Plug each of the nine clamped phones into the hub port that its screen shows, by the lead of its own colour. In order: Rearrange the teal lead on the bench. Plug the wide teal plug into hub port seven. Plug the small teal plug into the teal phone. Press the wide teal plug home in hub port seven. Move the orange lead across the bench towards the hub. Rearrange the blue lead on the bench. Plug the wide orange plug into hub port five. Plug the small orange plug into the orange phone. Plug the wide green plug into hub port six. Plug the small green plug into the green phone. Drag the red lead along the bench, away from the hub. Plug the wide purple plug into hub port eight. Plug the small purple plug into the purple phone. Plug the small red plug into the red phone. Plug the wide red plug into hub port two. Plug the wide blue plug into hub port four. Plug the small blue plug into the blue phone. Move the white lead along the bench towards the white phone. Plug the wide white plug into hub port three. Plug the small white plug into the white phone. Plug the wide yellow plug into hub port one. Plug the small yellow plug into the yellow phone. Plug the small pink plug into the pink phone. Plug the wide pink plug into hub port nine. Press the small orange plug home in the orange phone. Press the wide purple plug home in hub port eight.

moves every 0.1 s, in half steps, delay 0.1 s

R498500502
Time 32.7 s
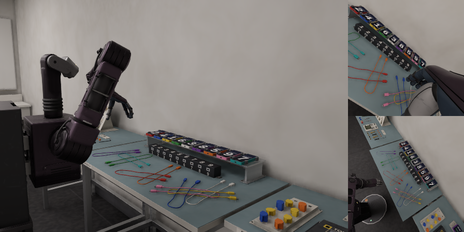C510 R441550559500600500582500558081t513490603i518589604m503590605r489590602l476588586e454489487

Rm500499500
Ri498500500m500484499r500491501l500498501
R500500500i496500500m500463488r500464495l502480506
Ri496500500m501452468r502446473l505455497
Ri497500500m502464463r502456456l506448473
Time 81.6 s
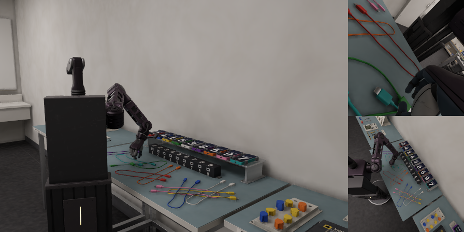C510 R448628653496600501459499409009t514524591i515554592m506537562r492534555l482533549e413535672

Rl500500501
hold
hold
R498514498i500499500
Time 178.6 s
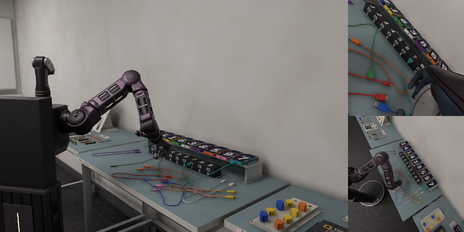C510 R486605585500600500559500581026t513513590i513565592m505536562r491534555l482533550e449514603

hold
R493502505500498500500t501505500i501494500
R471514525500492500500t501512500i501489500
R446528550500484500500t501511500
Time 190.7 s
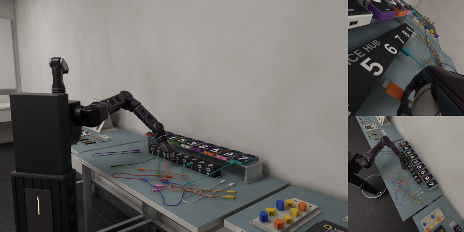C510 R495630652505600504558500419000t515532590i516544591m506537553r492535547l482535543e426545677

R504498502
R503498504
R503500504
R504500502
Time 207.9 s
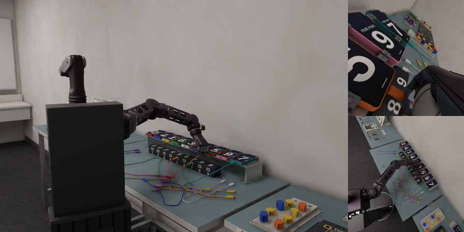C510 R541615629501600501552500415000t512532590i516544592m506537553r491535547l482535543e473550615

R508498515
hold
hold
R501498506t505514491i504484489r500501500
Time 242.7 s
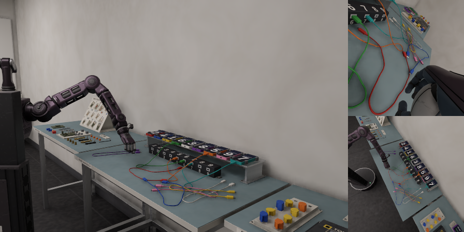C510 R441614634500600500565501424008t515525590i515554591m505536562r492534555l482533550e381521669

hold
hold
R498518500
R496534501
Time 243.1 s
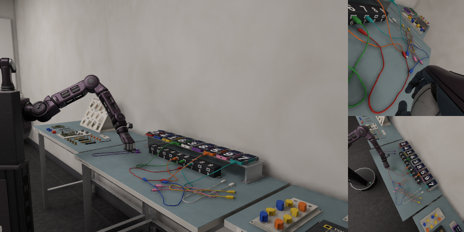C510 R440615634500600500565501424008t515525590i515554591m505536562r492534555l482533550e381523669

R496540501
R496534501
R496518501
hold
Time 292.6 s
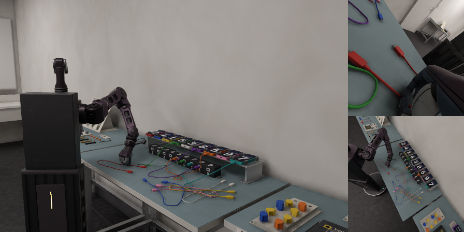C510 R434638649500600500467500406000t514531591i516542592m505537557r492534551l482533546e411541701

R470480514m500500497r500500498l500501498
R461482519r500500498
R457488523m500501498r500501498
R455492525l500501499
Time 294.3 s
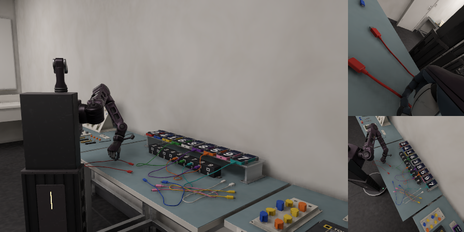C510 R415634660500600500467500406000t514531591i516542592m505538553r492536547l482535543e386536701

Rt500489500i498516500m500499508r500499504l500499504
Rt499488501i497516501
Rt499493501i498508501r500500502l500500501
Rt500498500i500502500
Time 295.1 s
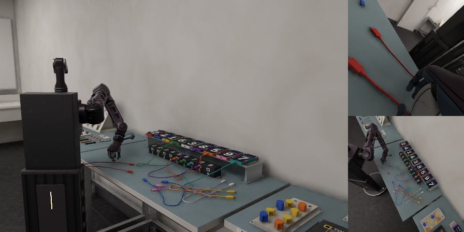C510 R415632660500600500467500405015t514520590i514559591m505536562r492534555l482533549e386533700

R498452498l500500501e505442478
R498450498e499442476
R498452498e501446474
R498460500e501454476
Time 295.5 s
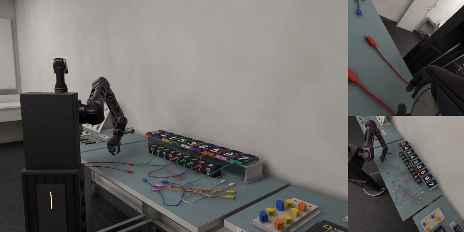C510 R415622660500600500467500405015t514520590i514559591m505536562r492534556l482533550e387521695

R498468500e500464480
R498478500e498478486
hold
hold
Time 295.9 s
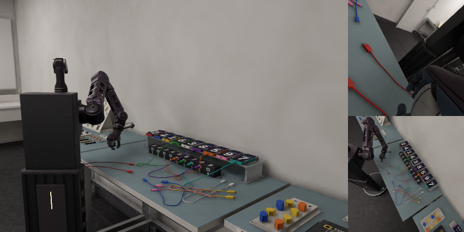C510 R415616660500600500467500406015t514520590i514559591m505536562r492534556l482533550e387516692

hold
hold
R536500488500506498500t500504500i500498500e556494501
R571506479500512498500t500504499i501496499r500500499e600500504
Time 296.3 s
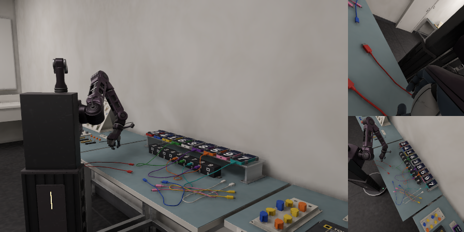C510 R418616659500600500466500406014t514521590i514558591m505536562r492534556l482533550e391516692

R588522475502516500500t500504500i500496500r499500500e612522510
R580538476500514500500t500504499i501496499r500500499e599542512
R548552484t500501501i500499501r500499500
R517556494500504498500t500502499i501496499r500500499e542554517
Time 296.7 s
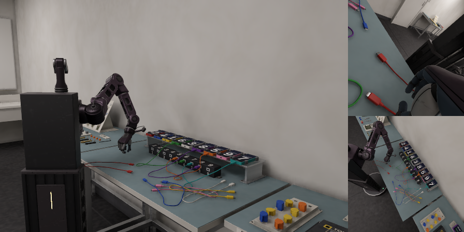C510 R434624655499600500457500410007t514525590i515554591m505536562r492534555l482533550e412523694

R500536498500502498500t500499501i500500501r500500501e514536514
Rt500499500
hold
hold
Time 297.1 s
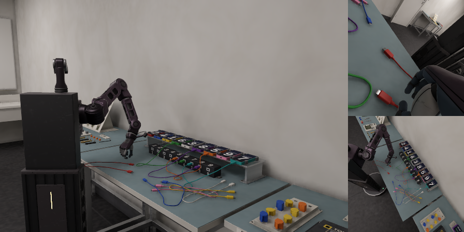C510 R434628655500600500457500410008t514525590i515554592m505536562r492534556l482533550e414527696

hold
R498514500
R500530498500502500500
R500536498
R500534498
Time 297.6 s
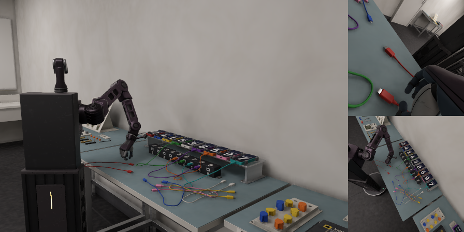C510 R434632655500600500456500410008t514524590i515554592m505536562r492534556l482533550e417532697

R498528498
R498520498
hold
R498504500
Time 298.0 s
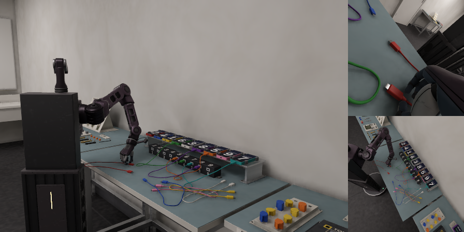C510 R434638654500600500456500410008t514524590i515554592m505536562r492534556l482533550e419536698

R498500500
hold
Rt500505500i500495500
hold
Ri500495500
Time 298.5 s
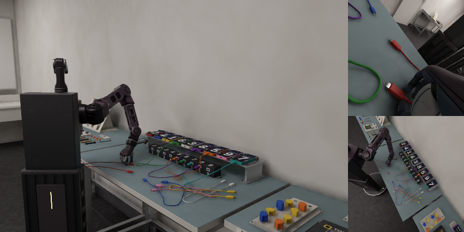C510 R434638654500600500456500410005t514526590i515551592m505536562r492534556l482533550e419536698

Ri500495500
Ri500495500
Rt500502500i501495500
Rt500503500i500499500
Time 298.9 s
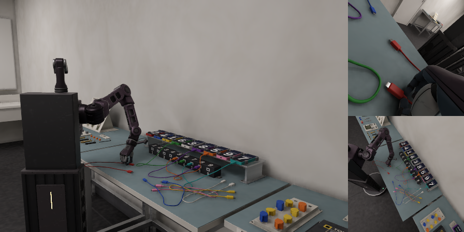C510 R434638654500600500456500410000t514529590i516546592m506536562r492534556l482533550e419536698

Rt501502498i501497498r500500499
Rt501509495i502491494m500500498r500500498l501500498
Rt502514492i503486491m500500497r500500497
Rt502515492i503486491
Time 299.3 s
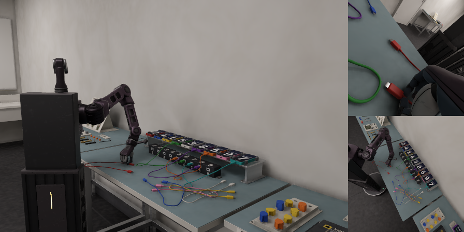C510 R434638655500600500456500410000t515531590i516544591m506536561r492534555l482533549e419536698

R498502500t502514492m500500497r500500498l500500498
R498504500r500500498l500500498
Rt502514492m500500497r500500498
Ri503486491r500500498l500500498
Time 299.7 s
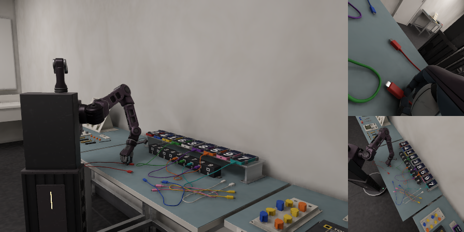C510 R434638655500600500456500410000t515531590i516544591m506537558r492534552l482533547e419536698

R500490498
R500478498m500500498r500500498l500501498
R498468500
R496464500t502515491i503486490m500500498r500500498l500501498
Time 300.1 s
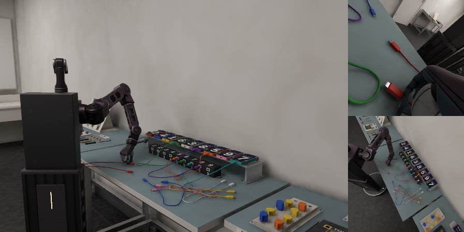C510 R434635655500600500456500410000t515531590i516543592m506537555r492534550l482534545e417533697

R496464498
R498470498
Rm500501499r500501499l500501499
R498494500
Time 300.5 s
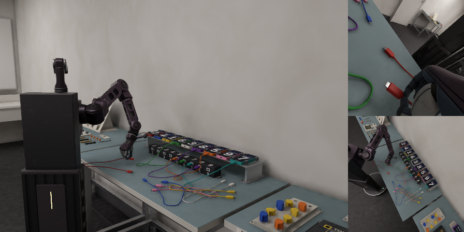C510 R434629655500600500456500410000t515531590i516543592m506537554r492534548l482534543e415528696

hold
hold
R500468500r499501499
R507436505500496500500
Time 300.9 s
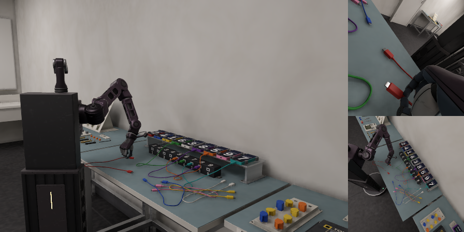C510 R434626655500600500456500410000t515531590i516543592m506538553r492535547l482535543e413526695

R531432524500480500500
R559444544500464502500
R576460558500456502500
R579474560500454502500
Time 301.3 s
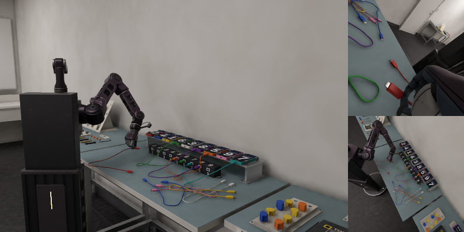C510 R445614663499600500476500403000t515531590i516543592m506538553r491535547l482535542e407519694

R572482553500456500500
R557484543500464500500
R533490524500478500500
R511496507
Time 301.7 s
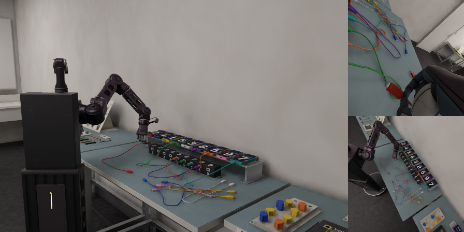C510 R458611672497600499502499400000t515531590i516543592m506538553r491535547l482535542e408521694

hold
R496500498500500498500
hold
R498498500
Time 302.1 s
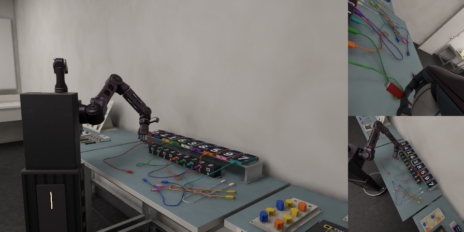C510 R458611672498600499502499400000t515531590i516543592m506538553r491535547l482535542e407521694

hold
B502505505
B508516519
B515530535
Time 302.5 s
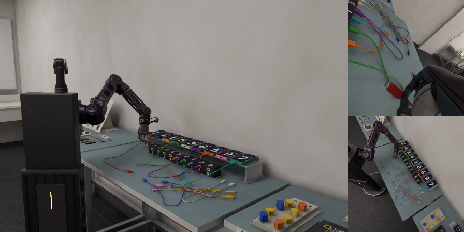C510 R455611675498600499504499400000t515531590i516543592m506538553r491535547l482535542e403521697

B520542548
B522546553
R496500500 B521544551
B516535540
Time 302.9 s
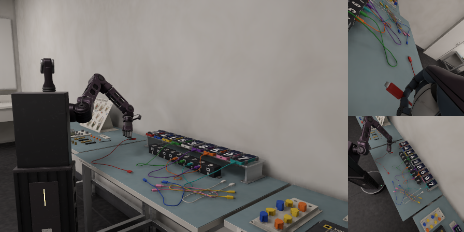C510 R422610697499600499519499402000t515531590i516543592m506538553r491535547l482535542e370521710

B509520523
hold
hold
hold
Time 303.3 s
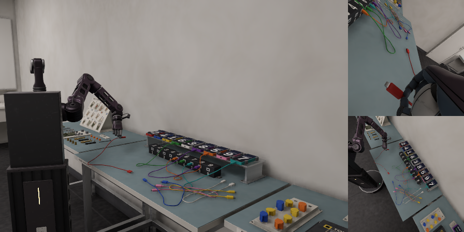C510 R415611701499600499523499403000t515531590i516543592m506538553r491535547l482535542e361521713

hold
hold
hold
hold
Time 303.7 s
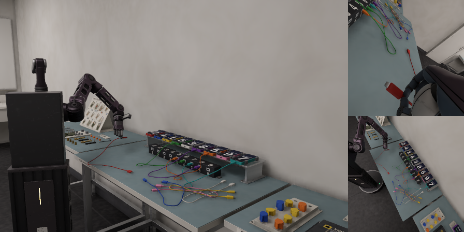C510 R415611701499600499523499403000t515531590i516543592m506538553r491535547l482535542e361521712

hold
R520496521500484500500
R541492547500468502500
R557492563500460502500
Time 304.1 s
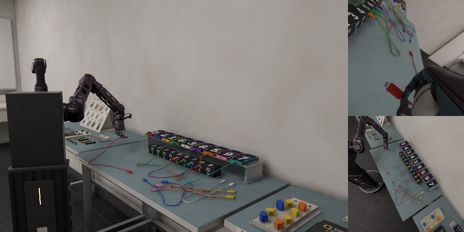C510 R419610706498600498534499406000t515531590i516543592m506538553r491535547l482535542e362522713

R566496571500458502500
R572504573502464502500
R570512569502476500500
R561514558502486498500
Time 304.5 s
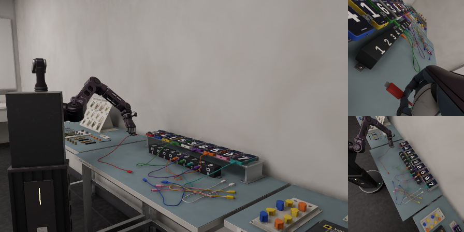C510 R434611722497600497556500417000t515531590i516543592m506538553r491535547l482535542e372528715

R553516547
R538514533
R527510524500498500500
R518506516
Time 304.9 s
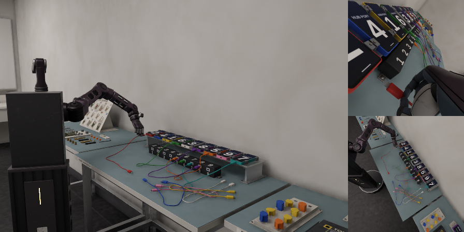C510 R443614730497600497559500419000t515531590i516543592m506538553r491535547l482535542e380537717

R513504510
hold
hold
R498498498
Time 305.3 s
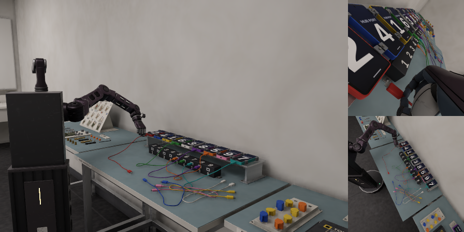C510 R445615732497600497559500419000t515531590i516543592m506538553r491535547l482535542e382539717

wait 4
R500498498
hold
hold
hold
R500498500
R502498502502500498500
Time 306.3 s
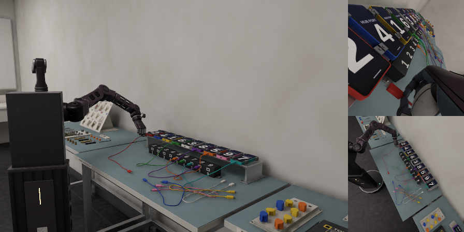C510 R445615732497600497559500419000t515531590i516543592m506538553r491535547l482535542e382539717

R504498502
R504498502
R504498502
R504498502
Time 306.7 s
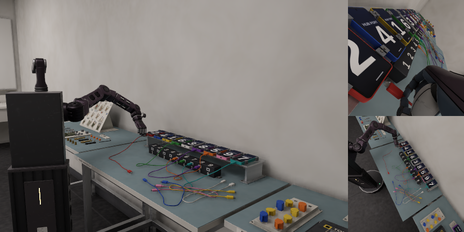C510 R446615733498600498559500419000t515531590i516543592m506538553r491535547l482535542e383539717

R504498502
R506500503
R505500505
R507498507
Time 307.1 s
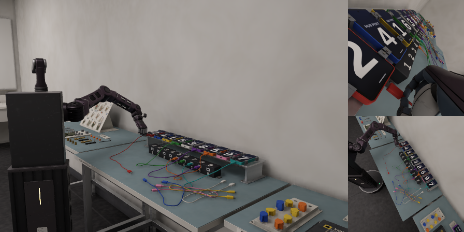C510 R447615734498600498559500419000t515531590i516543592m506538553r491535547l482535542e385541717

R509498507
R509500509
R511500511
R510500513
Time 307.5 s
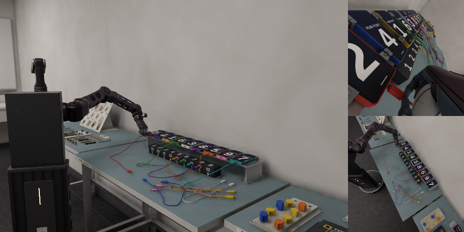C510 R448615734498600498559500419000t512531590i516544592m506538553r491535547l482535542e386542717

R510500515
R512500518
hold
hold
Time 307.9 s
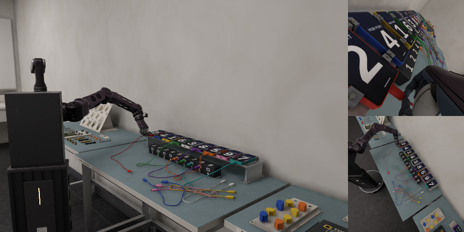C510 R449615735497600498558500419000t512532590i516544592m506538553r491535547l482535542e387544717

hold
R502500502t504513492i503487490r500501501l500500501
R495500495t503506496i501496495m500500502r500499502l501499503
R495498495t502496500i499506499m500498507r500499505l501498506
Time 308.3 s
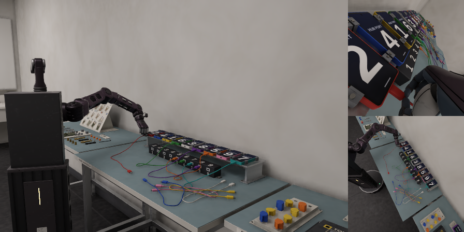C510 R449615735498600499559500419000t513532590i516544592m506538553r491536547l482535543e386542717

R495494491500502500500t502493501i499510500m500499506r500498507l501498506
R493474471500512500500t502492501i499511500
R491458442500524500500i499507501m500500502r500500504l500499502
R487466408498540500500t500498500i500502500m499500503l500500501
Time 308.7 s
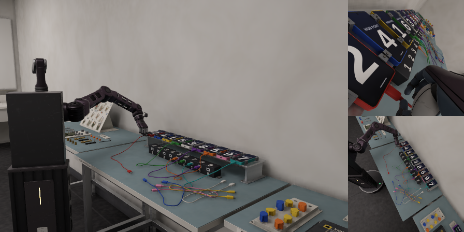C510 R448612731498600499554500416008t515525590i515554591m506536559r491534554l482533549e384536716

R485488379498552498500
R486502367498558498500t500501500i500499500e516466482
R486506367498560500500t500501500
R484508365498560500500
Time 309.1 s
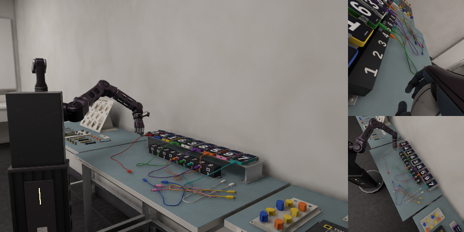C510 R446609706498600499519499402009t515524590i515555592m505536562r491534556l482533550e387529712

R484510365498560498500
R484512365498560498500
R486514365500560500500
R486516365500560500500
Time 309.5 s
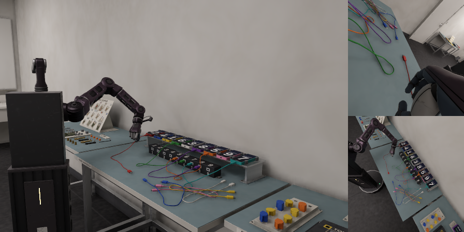C510 R443612678499600499475499403008t515525590i515555592m505536562r491534556l482533550e397526706

R486518365498560500500
R484526369498558500500
R485534373500556498500
R487536379500554498500
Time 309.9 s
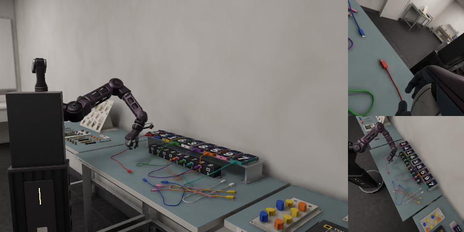C510 R440617650499600500436499423008t515525590i515555592m505536562r491534556l482533550e415530695

R487538390498548500500
R491542422498534500500
R494546453500522498500
R496528479500510498500
